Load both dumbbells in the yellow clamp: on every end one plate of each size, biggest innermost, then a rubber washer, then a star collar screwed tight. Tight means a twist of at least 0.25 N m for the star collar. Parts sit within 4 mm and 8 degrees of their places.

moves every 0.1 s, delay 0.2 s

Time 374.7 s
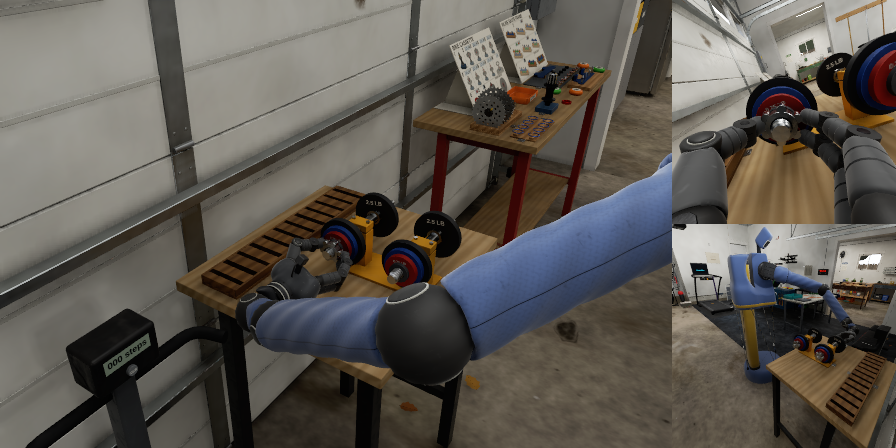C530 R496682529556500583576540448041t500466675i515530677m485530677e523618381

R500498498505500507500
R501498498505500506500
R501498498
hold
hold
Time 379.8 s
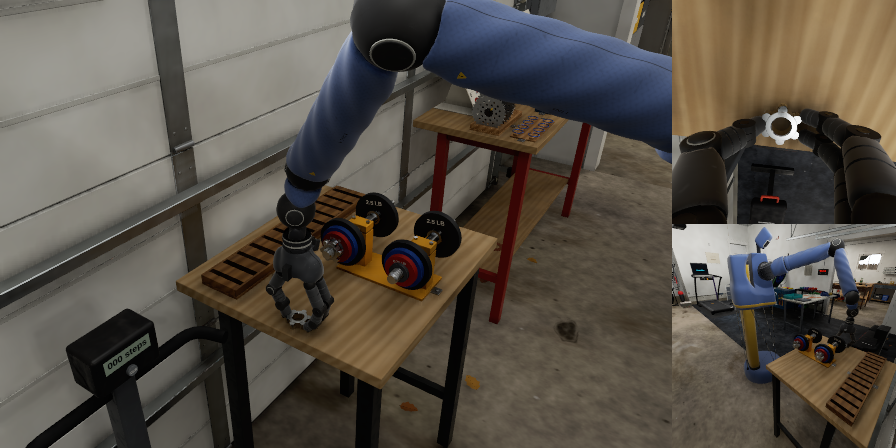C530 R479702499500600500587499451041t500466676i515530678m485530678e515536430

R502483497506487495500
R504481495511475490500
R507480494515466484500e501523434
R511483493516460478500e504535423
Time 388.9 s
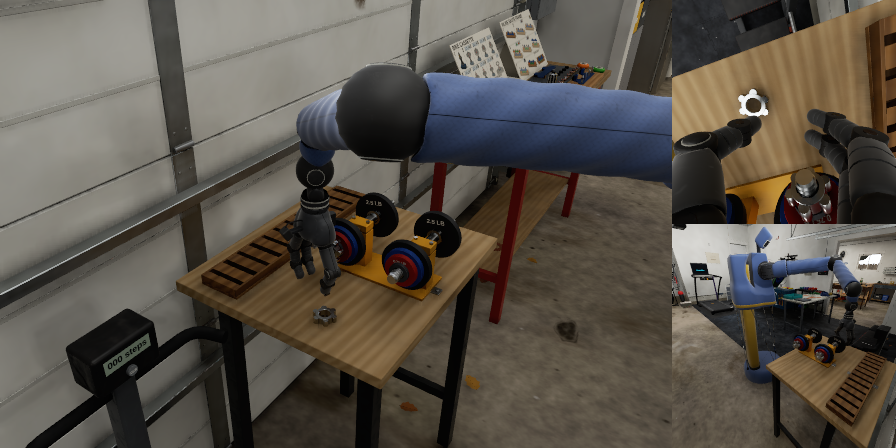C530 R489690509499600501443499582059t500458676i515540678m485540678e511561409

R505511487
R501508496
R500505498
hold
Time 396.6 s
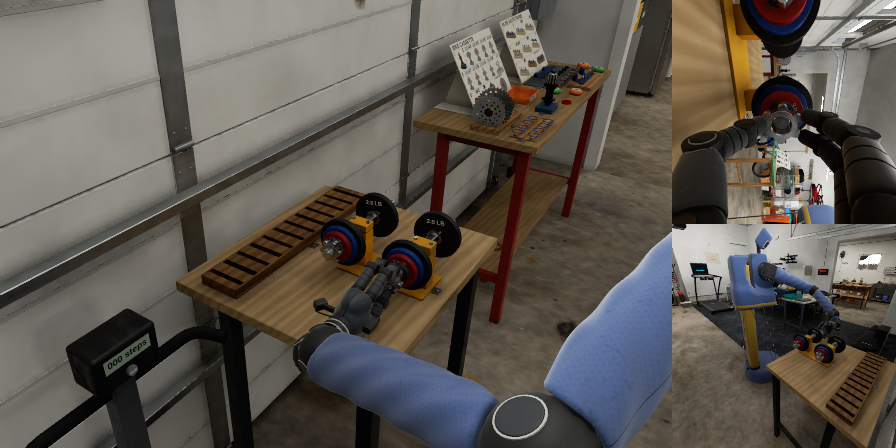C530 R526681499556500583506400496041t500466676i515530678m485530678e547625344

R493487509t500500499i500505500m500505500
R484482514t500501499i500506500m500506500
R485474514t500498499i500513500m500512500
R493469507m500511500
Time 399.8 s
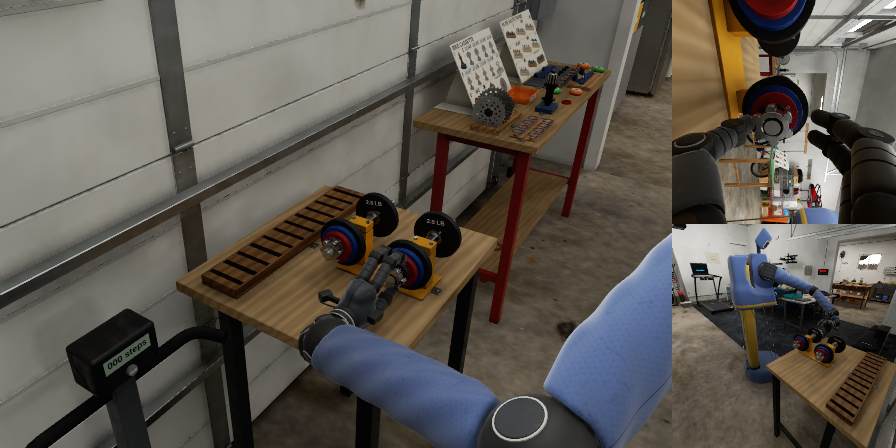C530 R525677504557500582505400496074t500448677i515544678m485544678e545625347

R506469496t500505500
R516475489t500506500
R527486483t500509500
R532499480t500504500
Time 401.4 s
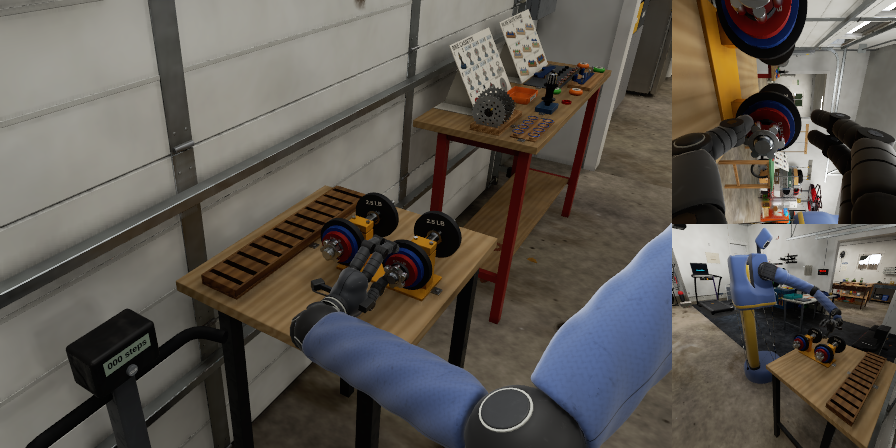C530 R524671508557500582506400496075t500447677i515544678m485544678e545625347

R527486483t500508499
R531499480t500503499e517498480
R527515482t500499500
R518527488t500497501
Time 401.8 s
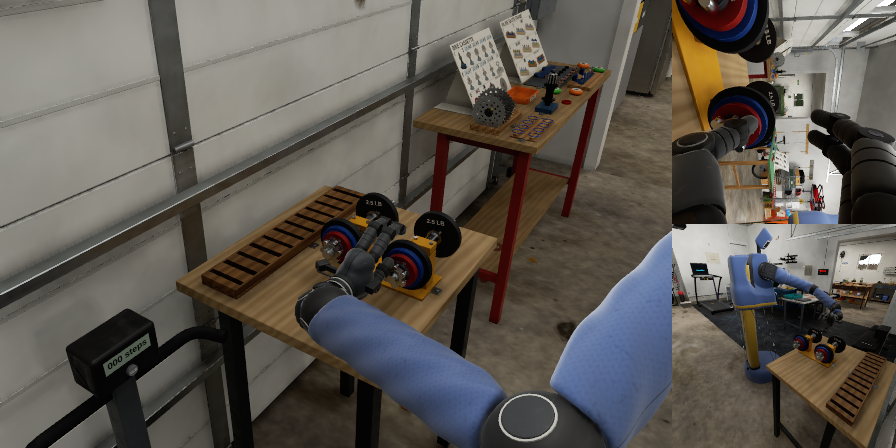C530 R528662505556501583508400496066t500456676i515544678m485544678e548623341

R507534496t500496501
R496534503t500494501
R484528511t500491501
R475519517t500491501
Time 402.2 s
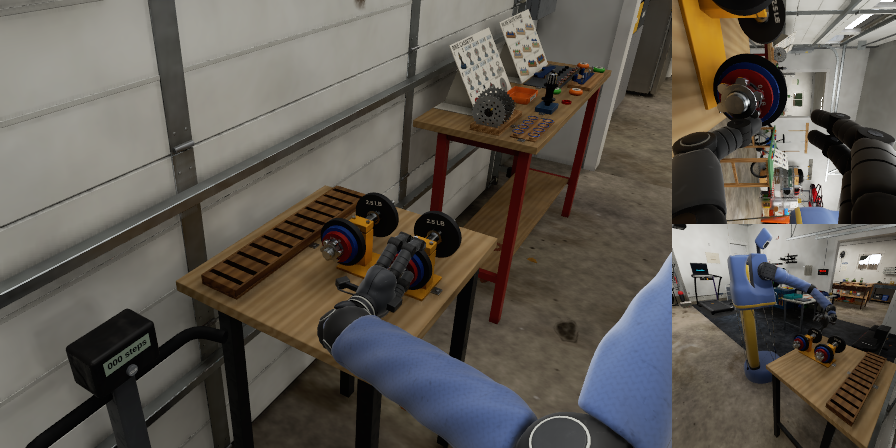C530 R537672500556500583506400496062t500460676i515544678m485544678e552626339

R482510512
hold
Rt500501500
Rt500504500
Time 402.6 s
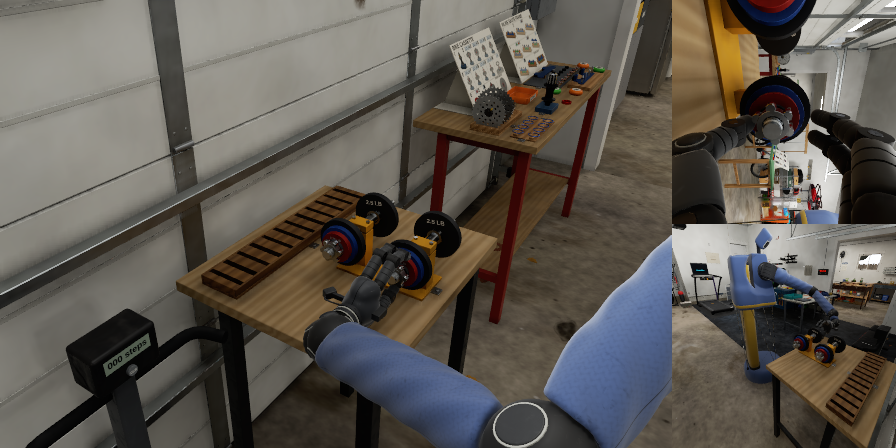C530 R530679505557500582505400496072t500449677i515544678m485544678e548628346

hold
Rt500505499
R499502500t500505499
R499502500t500505499
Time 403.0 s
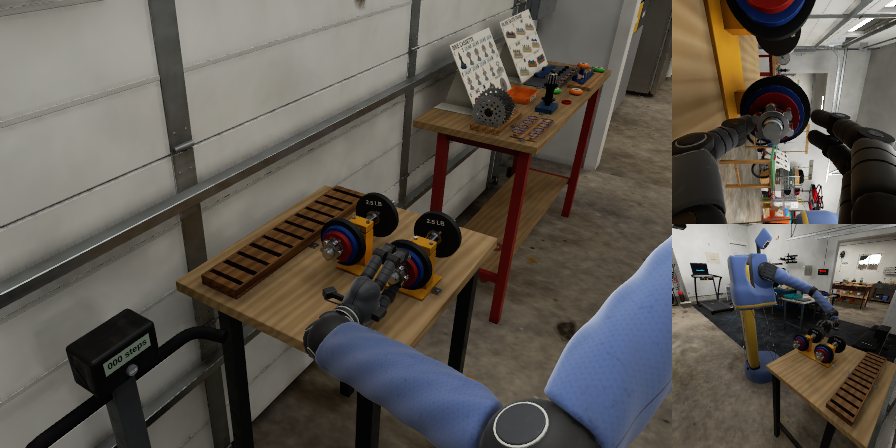C530 R530678505556500583506400496071t500451677i515544678m485544678e548628345

Rt500505500
hold
hold
R499501499t500501500i500492501m500492501
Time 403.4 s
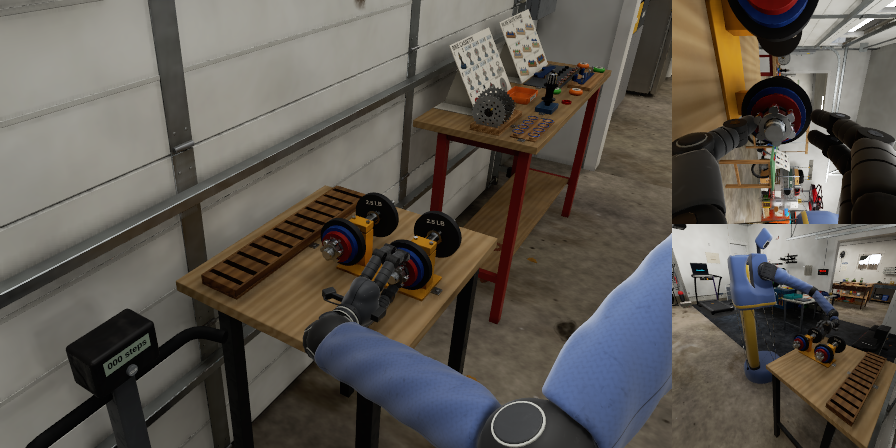C530 R530679505556500583506400496068t500454677i515544678m485544678e548628346

R499502499t500503499i500498500m500499500
R499504499t500510498i500494499m500495499
R499506498t500517497i500491498m500491498
R499507498t500522495i500487497m500486497
R499505498501500502500t500515497i500491499m500491499
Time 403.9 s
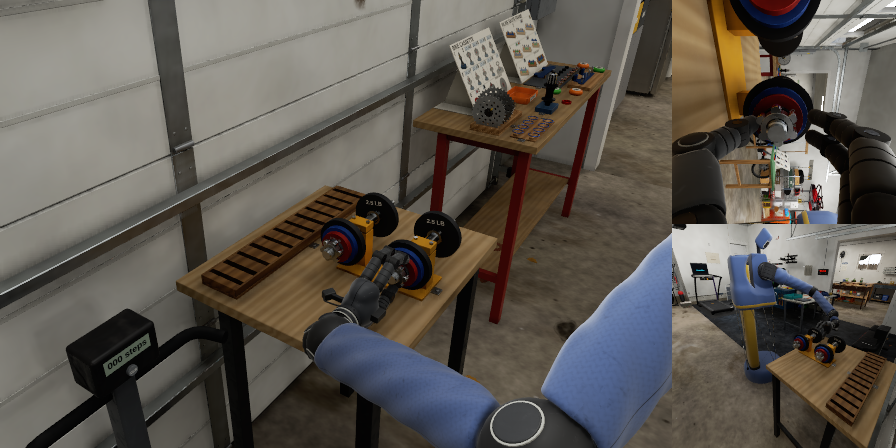C530 R530680505556500583506400496056t500459676i515537677m485538677e547629346

R499502498505500508500t500516496i500489498m500489498
R499501498510500516500t500516497i500487498m500487498
R500502498516500525500t500518496i500485497m500485497e491484502
R500502498521500533500t500518495i500485497m500485497
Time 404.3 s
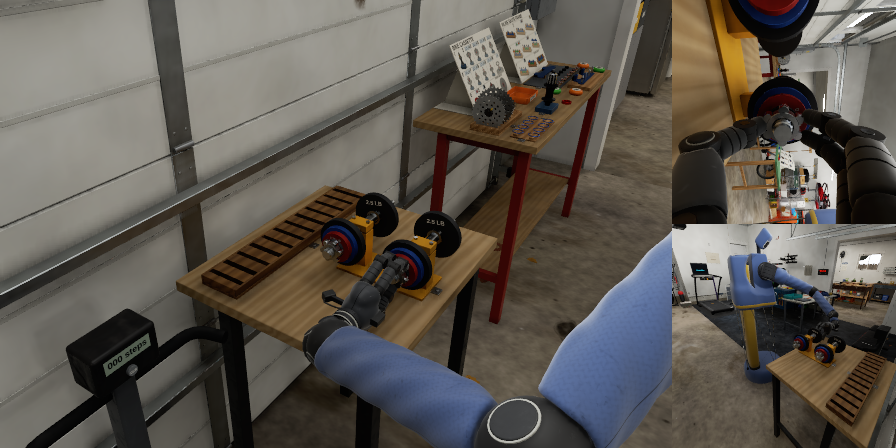C530 R530681505556500583517402489042t500467675i515532677m485532677e546628347

R500502499525500538500t500518495i500484497m500484497
R501502499526500540500i500484496m500484496
R501502498526500540500
R501503499526500540500e486478507
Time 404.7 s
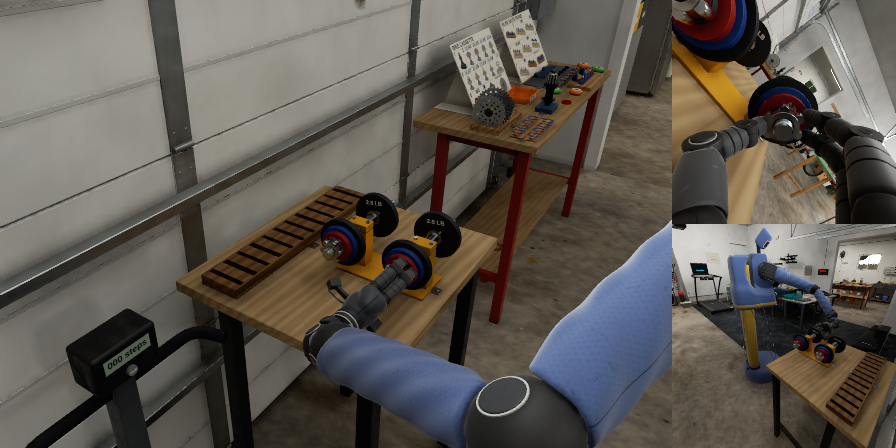C530 R530681505556500583555426462041t500468675i515532677m485532677e544622347

R501503499526500540500
R501503499526500540500
R501504499525500538500
R500504499524500536500
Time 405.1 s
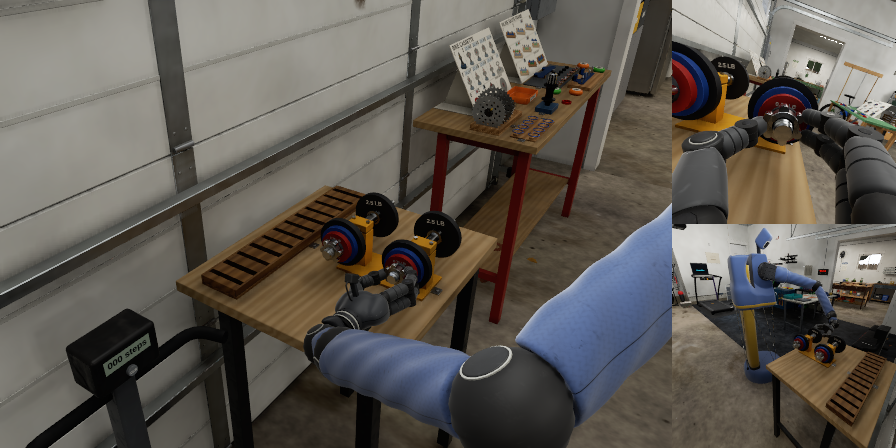C530 R530682505556501583582485445041t500468676i515532677m485532677e539614349

R500504499519500528500e488486512
R500503499513500520500
R500502499509500514500
R501501498507500511500
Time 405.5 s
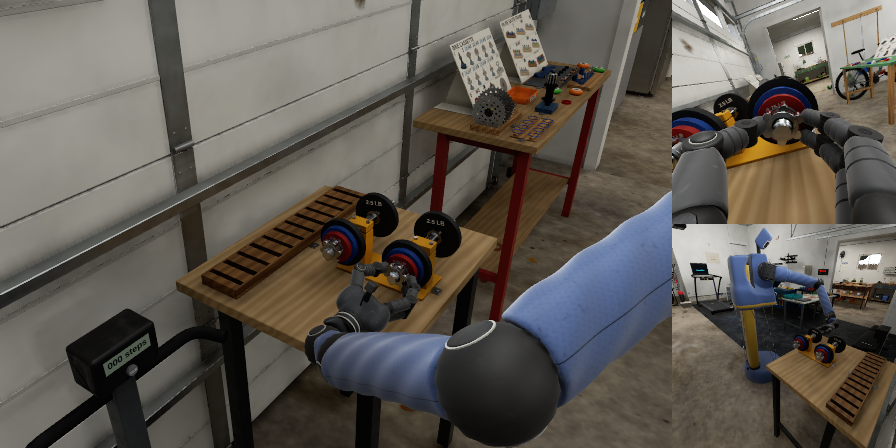C530 R530682505556500583576540449041t500468676i515531677m485531677e535608352

R501500498504500506500
hold
hold
R502500498502501503500
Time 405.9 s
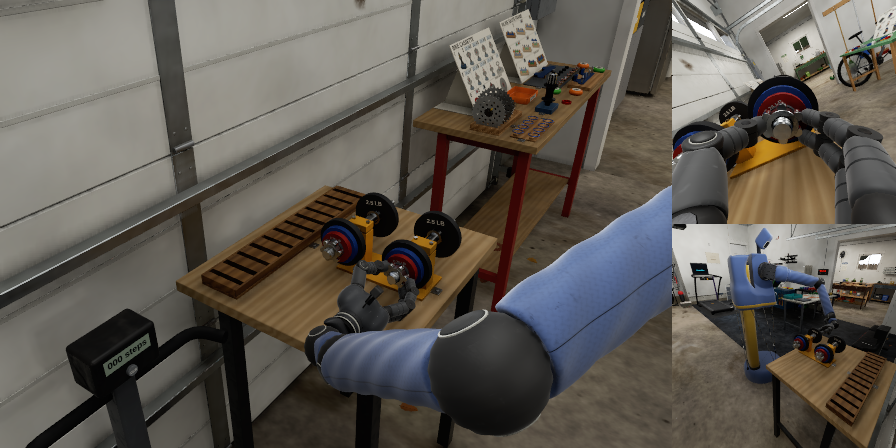C530 R530682505555501583571553453040t500467676i515531677m485530677e534606353

R502500498504501505500
hold
R502499498502500502500t500520494i500487497m500488497
hold
hold
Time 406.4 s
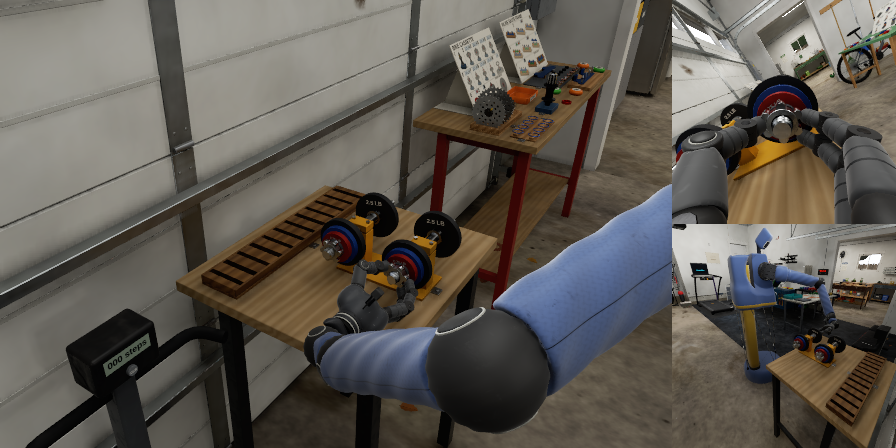C530 R530683505556500583568557454039t500467676i515530677m485529677e534605354

R501500497t500515496i500491498m500492498
R500500497t500505498i500497499m500497499
R499500497t500499500i500501500m500501500
R499500496t500498500i500502500m500502500
R494500489t500498500i500503500m500503500
R489500481t500497500i500504500m500504500
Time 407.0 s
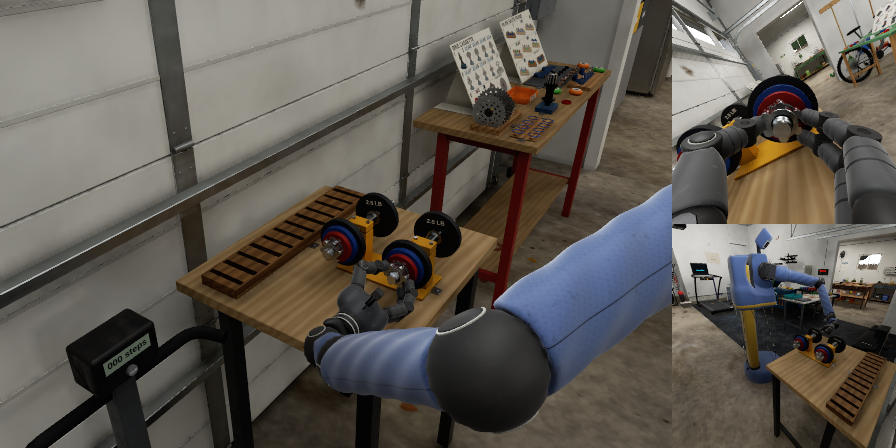C530 R530683505556501583568557454042t500466676i515530677m485529677e533605354

R482499472t500492500i500510501m500511501
R479497466t500493500
R477490464
R478482465i500503500
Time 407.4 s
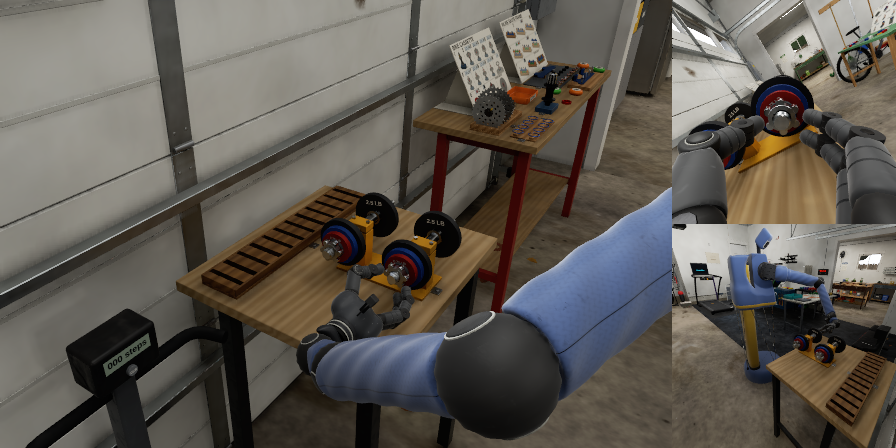C530 R525682496556500583568558454056t500459676i515537678m485537677e536604349

R482472472i500502500
R488467480m500501500
R494469489
R497477495
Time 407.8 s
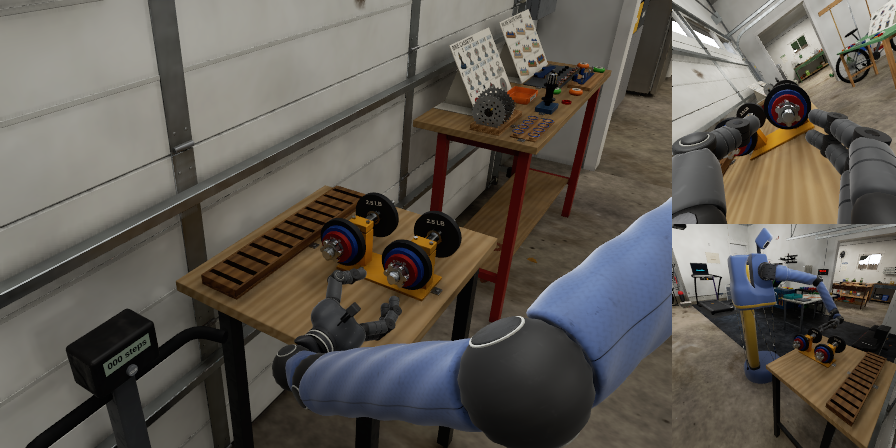C530 R516673484556501583568558454063t500456676i515542678m485542678e540597342

R499488498
hold
hold
hold
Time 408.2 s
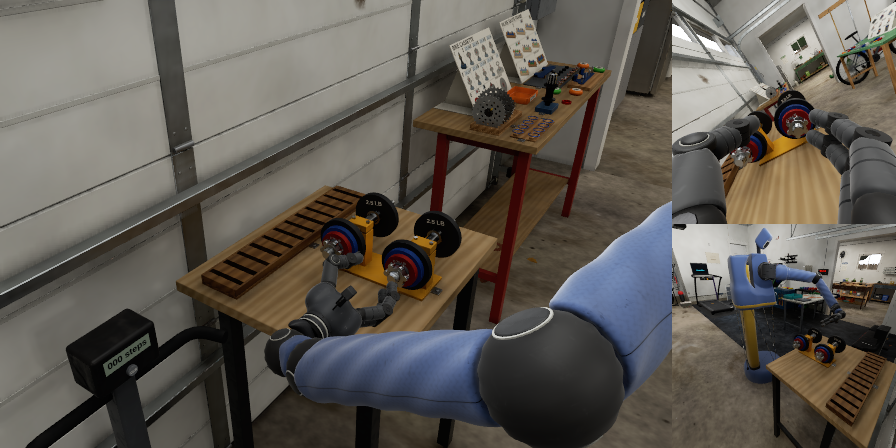C530 R515665482556501583568558454063t500456676i515542678m485542678e542594339

hold
hold
R500500498
hold
R500500498
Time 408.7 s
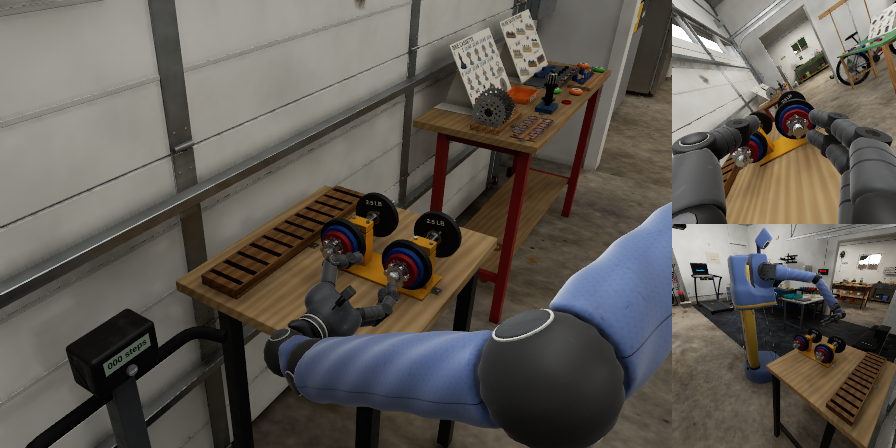C530 R515665482556500583568558454063t500456676i515542678m485542678e542594339

hold
hold
hold
hold
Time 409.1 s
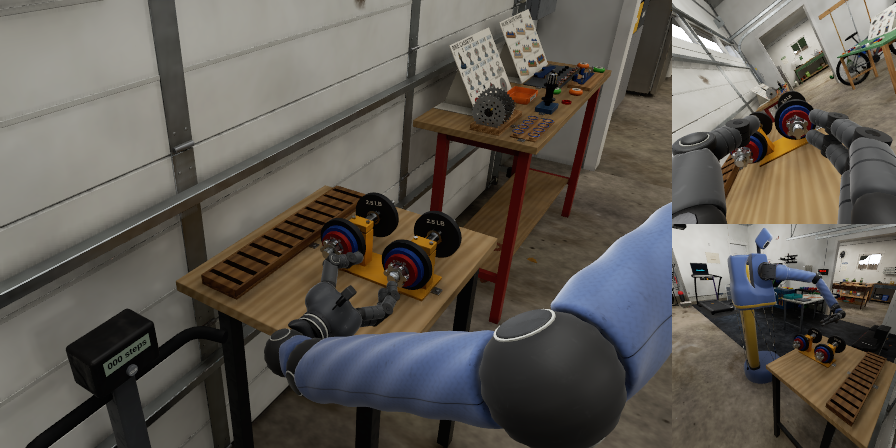C530 R515664482556500583568558454063t500456676i515542678m485542678e542594339

hold
hold
hold
hold
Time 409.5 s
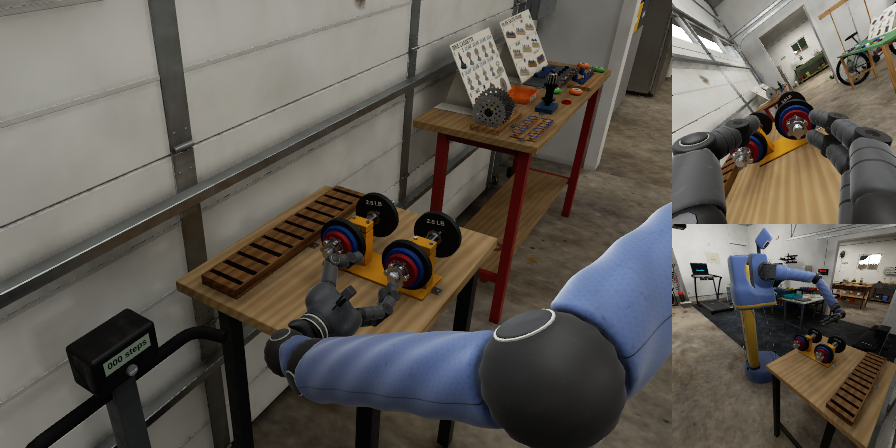C530 R515664482556500583568558454063t500456676i515542678m485542678e542594339

done
